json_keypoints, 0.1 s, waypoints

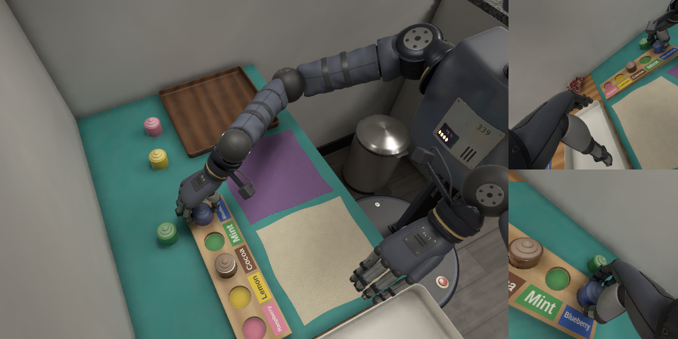R 681 -199 44, 0 0 -100, 100 -4 0, 42, tips 15 18 124, 21 75 125, 4 75 125, -12 69 122, -27 71 110. L 456 142 219, 0 0 -100, -100 0 0, 96, tips 15 12 123, 21 -106 124, 4 -106 125, -13 -107 122, -28 -104 102. Base. Camera 768 231 837, -27 -50 -82, -88 47 0
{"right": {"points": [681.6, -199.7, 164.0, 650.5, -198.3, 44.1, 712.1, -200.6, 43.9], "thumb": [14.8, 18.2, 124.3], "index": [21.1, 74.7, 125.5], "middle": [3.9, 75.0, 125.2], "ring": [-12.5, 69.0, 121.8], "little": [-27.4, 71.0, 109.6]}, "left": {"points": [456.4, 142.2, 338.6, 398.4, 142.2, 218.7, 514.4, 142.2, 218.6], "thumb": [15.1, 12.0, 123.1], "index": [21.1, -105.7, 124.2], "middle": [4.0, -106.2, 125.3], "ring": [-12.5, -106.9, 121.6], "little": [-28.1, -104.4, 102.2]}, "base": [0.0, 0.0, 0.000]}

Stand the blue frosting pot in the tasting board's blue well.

{"right": {"points": [681.8, -199.6, 159.8, 657.6, -198.6, 39.9, 705.3, -200.3, 39.8], "thumb": [15.2, 29.0, 123.2], "index": [21.2, 67.3, 124.5], "middle": [3.7, 71.6, 124.5], "little": [-27.3, 71.7, 109.6]}, "left": {"points": [456.2, 142.2, 338.7, 398.2, 142.2, 218.7, 514.2, 142.3, 218.7]}, "base": [0.0, 0.0, 0.001]}
